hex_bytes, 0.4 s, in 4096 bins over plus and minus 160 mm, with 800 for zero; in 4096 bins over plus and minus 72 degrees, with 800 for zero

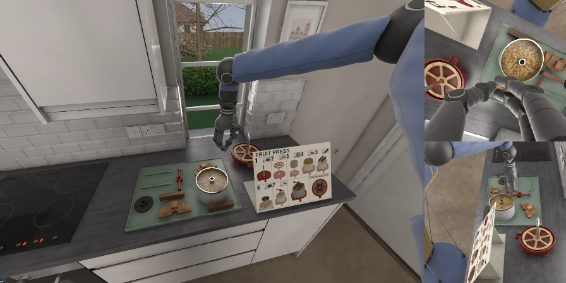R 62 463 610, -1 100 0, -86 -1 -51, 0, tips 0 -9 176, 15 7 178, -15 7 178. Base. Camera 1625, 0 58 81, 100 0 0

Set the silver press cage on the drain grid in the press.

8DEA1EA4C800800800C908007388028008CE7FF8008CF7FF800800800
